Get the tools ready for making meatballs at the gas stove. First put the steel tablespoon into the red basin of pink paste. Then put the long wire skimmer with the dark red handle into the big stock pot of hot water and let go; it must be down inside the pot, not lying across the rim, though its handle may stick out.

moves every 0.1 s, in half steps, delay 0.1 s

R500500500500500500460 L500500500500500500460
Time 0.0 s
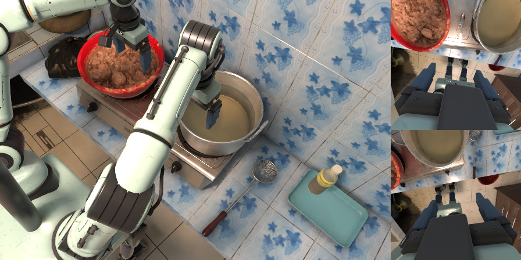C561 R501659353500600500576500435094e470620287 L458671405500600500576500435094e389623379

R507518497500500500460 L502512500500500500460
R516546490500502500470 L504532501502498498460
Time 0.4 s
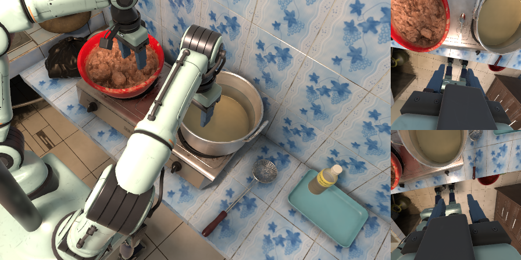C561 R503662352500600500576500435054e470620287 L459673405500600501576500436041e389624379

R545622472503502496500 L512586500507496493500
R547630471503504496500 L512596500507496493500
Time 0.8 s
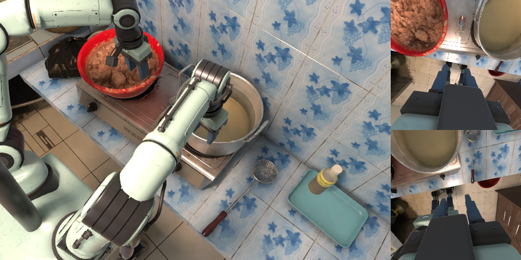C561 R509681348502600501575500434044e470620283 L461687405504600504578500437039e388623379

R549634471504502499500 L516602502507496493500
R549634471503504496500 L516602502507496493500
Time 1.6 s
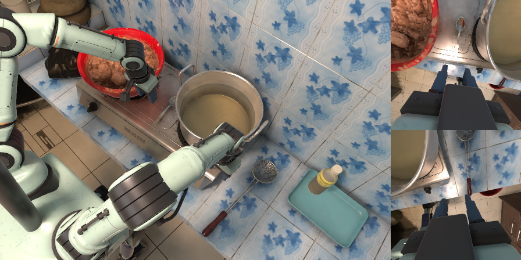C561 R525724339504600505573500432044e479624290 L465719405510599512581499441039e394627382

R547636471503504496500 L519598511
R549636471503504496500 L523596522505498495500
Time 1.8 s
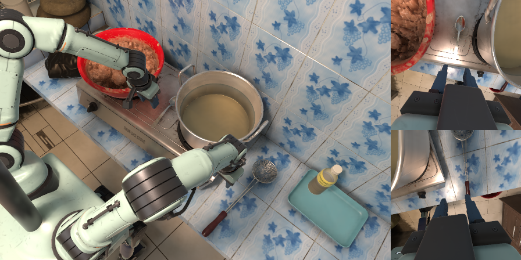C561 R529734337505600505572500431044e483627293 L467727406512598514581499442039e397628383

R547636473503502496500 L527590532505498497500
R548636475503502496500 L530582543505498497500
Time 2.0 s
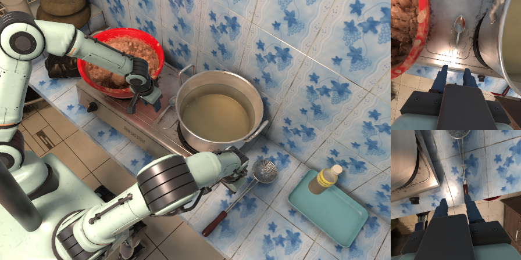C561 R532745335506600506572500430044e488631297 L468735407513598515581498442039e402631384

R544632476503504496500 L528574545
R539626480 L526568542502498498500
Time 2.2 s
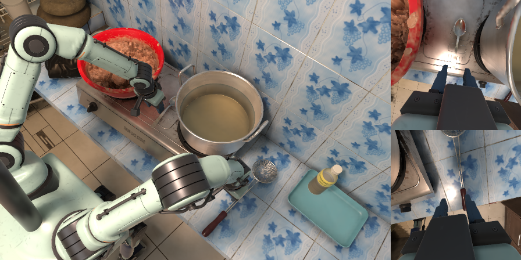C561 R536756333507600506571500430044e494637301 L471741411513598517582499442039e406635386

R531612484503502496500 L521560536
R524598491 L516554529
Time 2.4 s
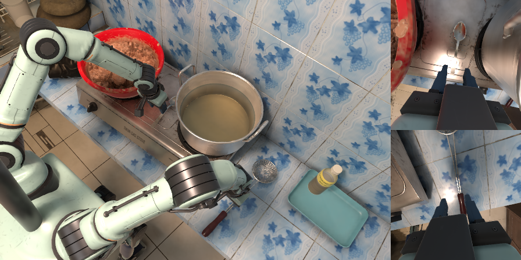C561 R539766331507600507571500429044e500643303 L473746414514598517582499443039e410638388

R515572494 L511542518
R509544497 L507526509
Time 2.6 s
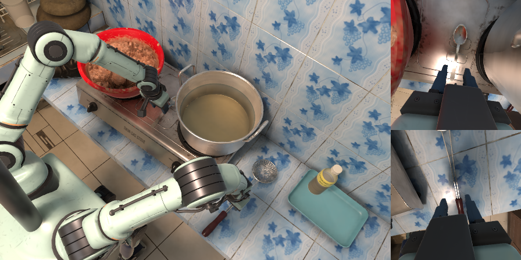C561 R541774331508599507570500429044e504649305 L474751416514598517582499443039e413642389

hold
hold
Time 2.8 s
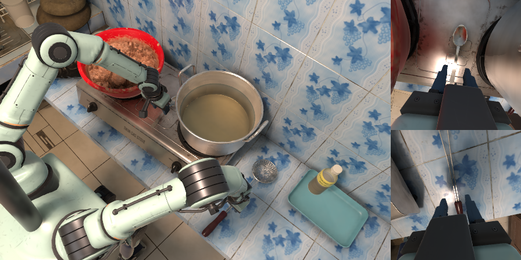C561 R542777331508599507570499429044e506653306 L475753417514598517582499443039e415644390

hold
hold
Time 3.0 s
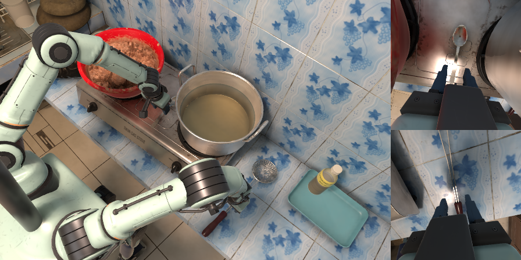C561 R542777330508599508570499429044e506654306 L475753417514597517582499443039e415644390

R500520500 L502520502
R502540500 L503542507498498502500
R502556500 L503556509
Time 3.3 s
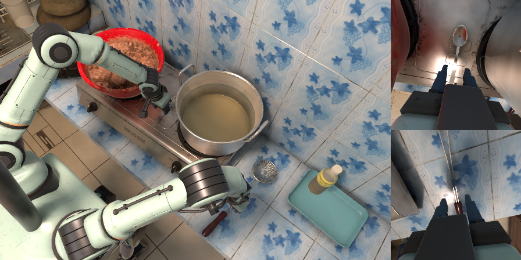C561 R542778331509599508570499429044e506654306 L475753417514597517582499443039e415644390

R502558500 L505558509497498504500
R502550502 L505548507
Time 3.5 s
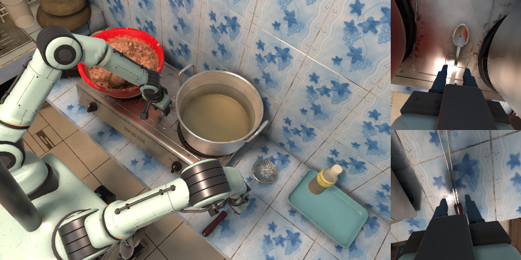C561 R542782330508599507570499429044e508657307 L475758418513598517583499444039e417647391

R500540500500502500500 L503540505498498502500
R502526500 L501526504
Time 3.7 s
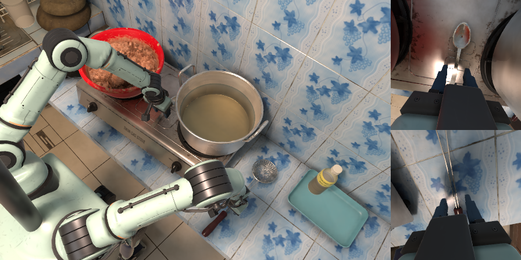C561 R542786331508599507570499429044e509661308 L476762418512598516583499444039e419650392

hold
hold
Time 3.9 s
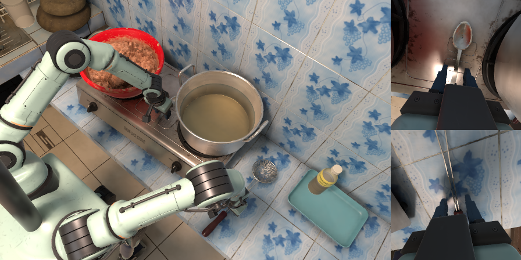C561 R542789331508599507570499429044e510663309 L476764419512598516583499444039e420652393

L500502500
hold
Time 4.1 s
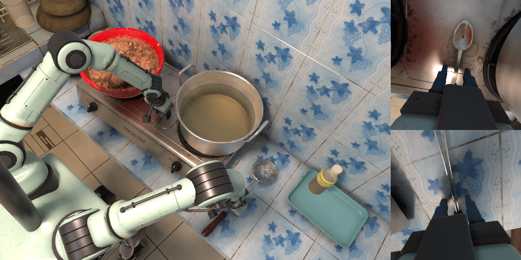C561 R542790331508599507570499428044e510664309 L476765419512598516583499445039e421653393

hold
R500500500500500500460 L500500500500500500460
R500500500500500500460
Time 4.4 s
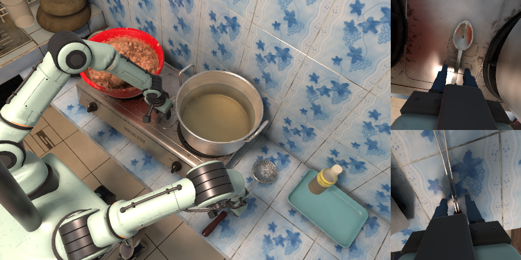C561 R542790331508599507570499428044e510664309 L476765419512598516583499445039e421653393

R500500500500500500464
hold
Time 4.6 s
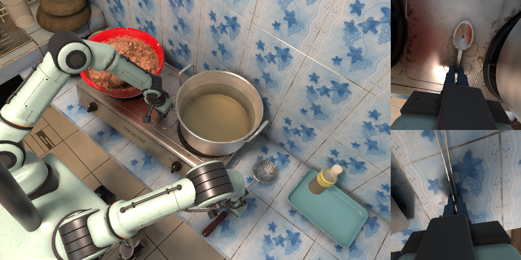C561 R542790331508599507570499428010e510664309 L476765419512598516583499445010e421653393

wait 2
R500488498 L495488491
R502468498 L485468476502500500500
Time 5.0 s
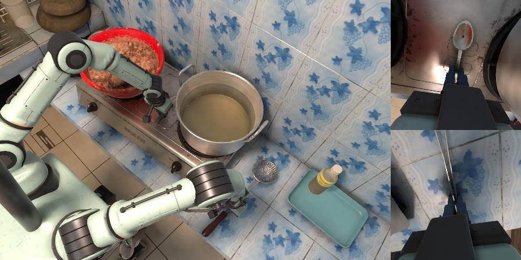C561 R542790331508599507570499428010e510664309 L476765419512598516583499445010e421653393

R507438495 L469450453506502499500
R511412494500498500500 L451444426510502498500
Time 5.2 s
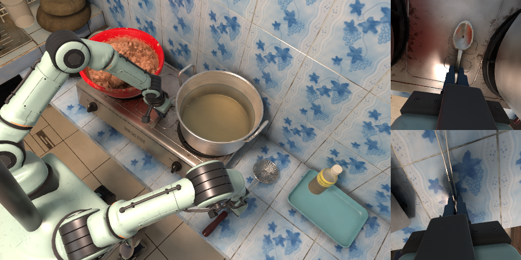C561 R543787330508599507570499428010e510662308 L475763417512598516583499445010e420651392

R515394492 L440438412513502496500
R516382490500496498500 L437428410513502496500e458406415
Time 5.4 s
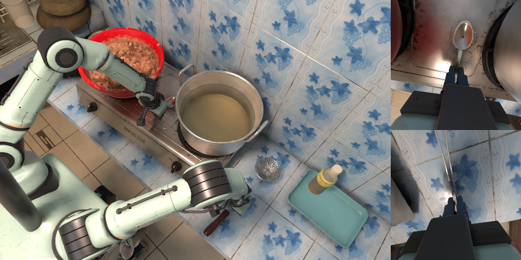C561 R544780330509599507570499429010e508658307 L471758411513597519583500444010e418645388

R518378491 L446408431510502498500e433414437
R518374491 L461390466506504499500e408426468
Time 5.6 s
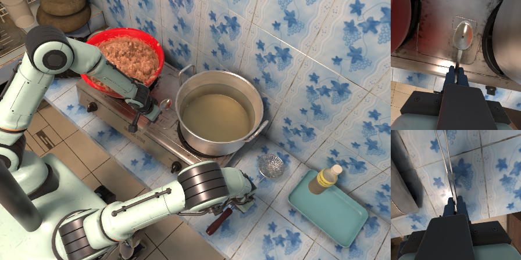C561 R545771329509599507571499429010e506652304 L466752404514596523582501443010e416637380

R517374493498496498500 L473378506e395442496
R517374493 L480374537500504500500
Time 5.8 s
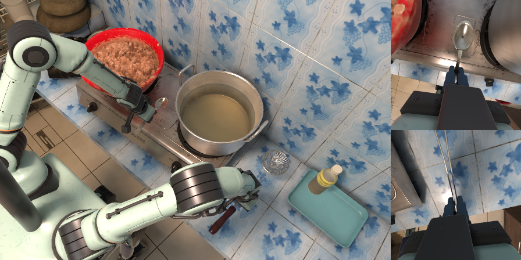C561 R546761328509599507571499430010e502645300 L463744401515596524582502443010e410631377

R517374494498496498500 L476382563
R517374494498496498500 L464394579496502499500
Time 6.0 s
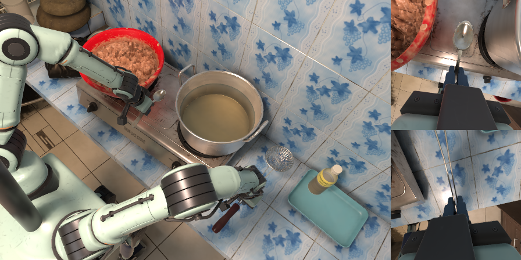C561 R548751328510599507572498431010e498640297 L461734404515596524581502442010e401627377

R517372496496494497500 L449414594496502501500
R515372496496494499500 L436436604493500503500
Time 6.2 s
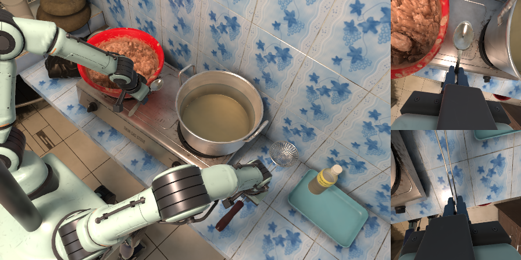C561 R549741327510599507573497431010e494636295 L459726411516596523581501441010e394625379

R512372500496492499500 L426460612493500503500
R510374503496490499500 L422478616493498503500
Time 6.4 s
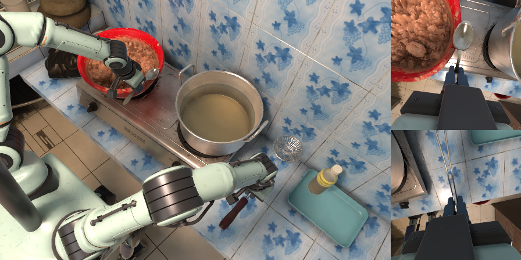C561 R550731327510599506574496433010e491632293 L454721419515597521581501441010e388624380

R505374507494488499500 L418492617493498503500
R500374512492486499500 L418504617493498503500
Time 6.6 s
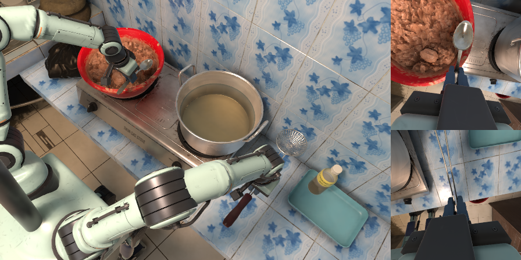C561 R551721327511599505576495435010e488630291 L448719428514597520581500442010e384625382

R491376521488482500500 L418516617495498503500
R481380530486478500500 L418530615495498503500
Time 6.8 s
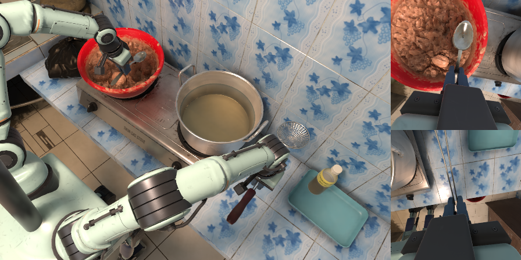C561 R551711328511599503578494438010e485628290 L441719437513598518582500442010e383626385

R470392540482474501500 L421542607495496503500
R460410549480470501500 L426556600495496503500
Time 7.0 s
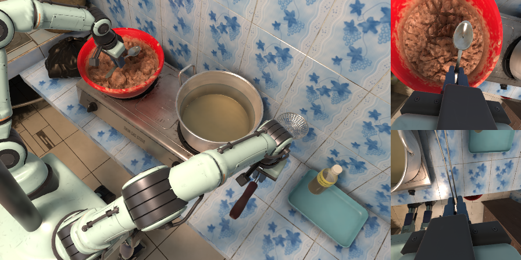C561 R549702330510599500582491443010e483627290 L435722446512598516582500443010e382628388

R454432552477470503500 L438566586
R454456550475470502500 L451570569498498502500
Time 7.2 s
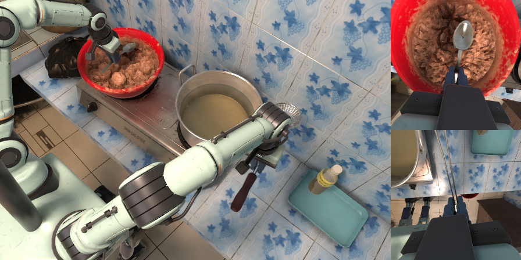C561 R546695334510599495586489451010e482626291 L429726454511598515583500444010e383631392

R457474544478474501500 L466568551498498500500
R462488537480476501500 L479560533
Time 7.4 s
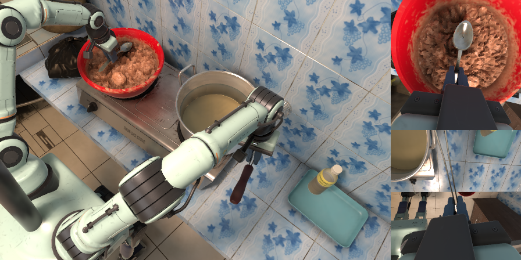C561 R543691338510599489590486459010e482626293 L426732460510598514583500444010e384635396

R472496526486484500500 L489546519
R481500515492490501500 L495526509
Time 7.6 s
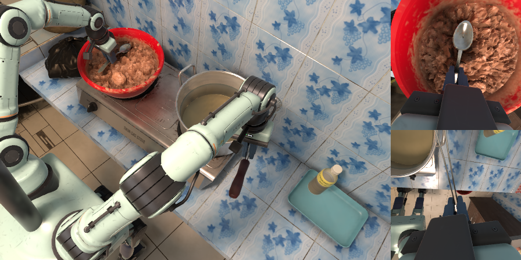C561 R540690341511598484593484465010e482626295 L424736462510598514583499444010e385638400

hold
hold
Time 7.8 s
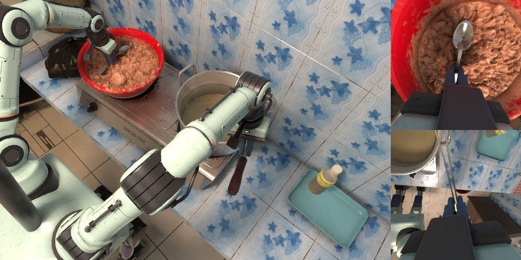C561 R538691343511598482593484468010e482627297 L424738463511598514583499444010e385639401

hold
hold
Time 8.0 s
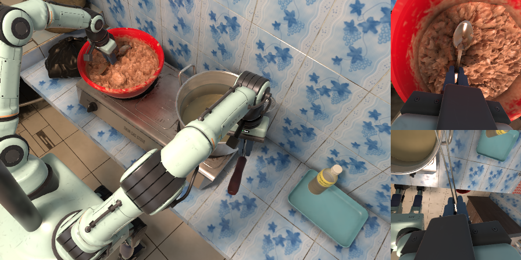C561 R538691343511598482594484469010e482627297 L424738463511598514583499444010e385639401

L500502500498500502524
hold
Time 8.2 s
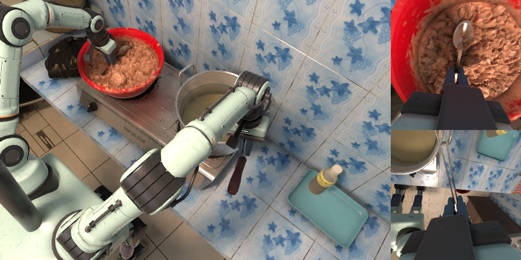C561 R538691343511598482594484469010e482627297 L423739463511598514583499444010e385640401

hold
L500500500500500500500
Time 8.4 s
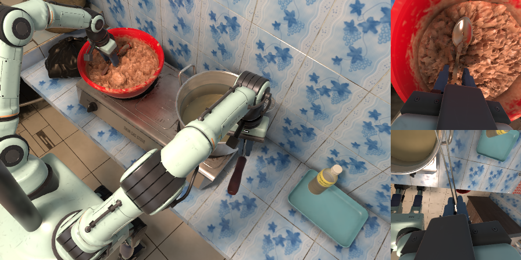C561 R538691343511598482594484469010e482627297 L423739463510599513583499444034e385640401

R495502507496496499500 L500482500
R481506519488488498500 L500452500
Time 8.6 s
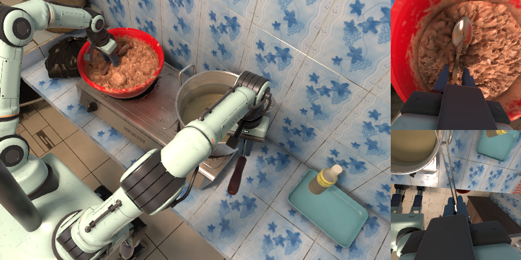C561 R538691343511598482594484469010e482627297 L423739463510599513583499444034e386640401

R466514539480480499500 L501414504
R455522558472474498500 L503384509
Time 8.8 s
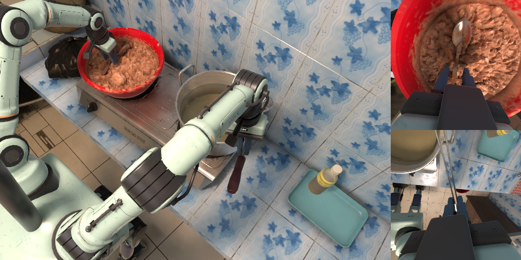C561 R537691344512597480594482472010e482627298 L423735463510599514583499444034e385639401

R450528577466470497500 L504366511
R451532596464470497500 L502356510
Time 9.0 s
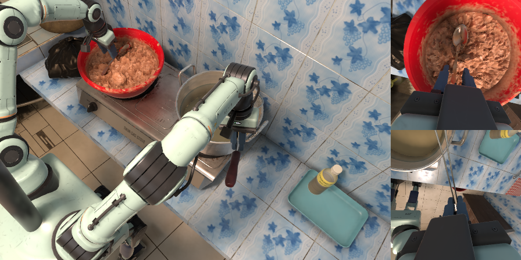C561 R533693349514595473596480480010e483628301 L424726464510599514583499444034e383636398

R455540609464472499500 L491370493
R463552614465476501500 L473400468
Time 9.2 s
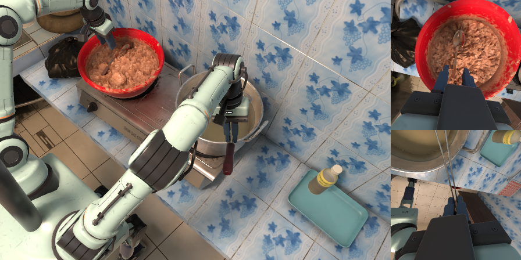C561 R529695356517592465597478491010e484631309 L424714465510599514583499444034e382634396

R470568607473482504500 L458438445
R476584591484490510500 L451468434
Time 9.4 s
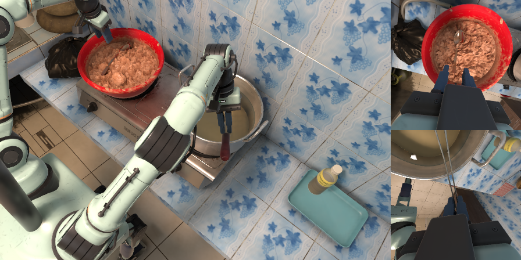C561 R527699365519588457598478499010e485636320 L422706462510599514583499444034e380631393

R486596567494498515500 L458486443
R493600545501506518500 L473496462
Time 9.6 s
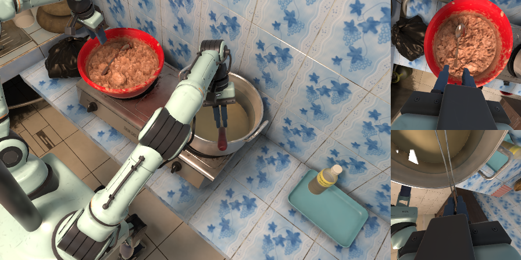C561 R525706372518587454598481502010e485643329 L418704457510599514583499444034e375627388

R500596526507508519500
R502588516509510518500
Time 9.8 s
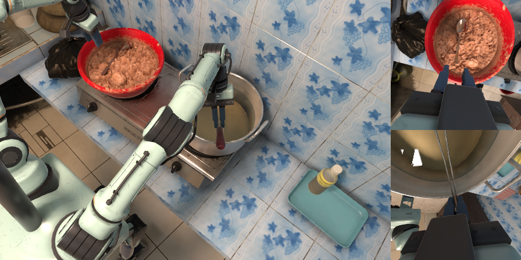C561 R524714376513588454599486501010e486650335 L416704454510598514583499444034e372625385

R502574510508508513500
R501562508507506509500
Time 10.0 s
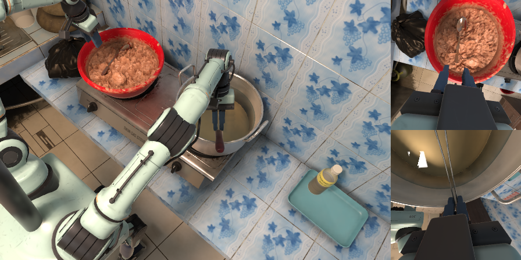C561 R524721377508589456600491498010e488654336 L415704454510599514583499444034e371625385

R501544508505504505500
hold
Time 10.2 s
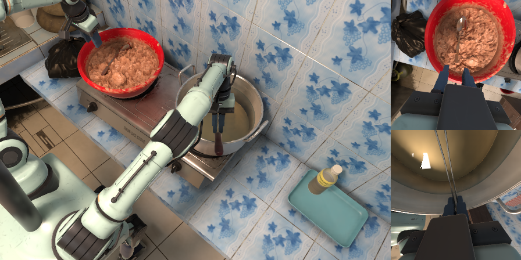C561 R525726378505590457600493496010e490656337 L415704453510599514583499444034e371625385

hold
hold
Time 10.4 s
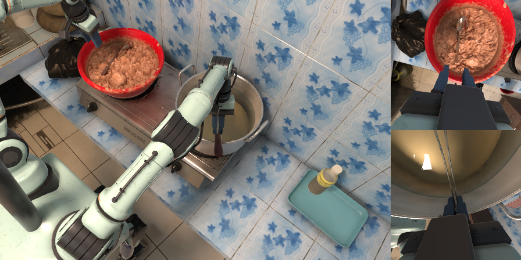C561 R525728378504591458600494496010e490658337 L415704453510599514583499444034e371625385

hold
R500502500500500500520
hold
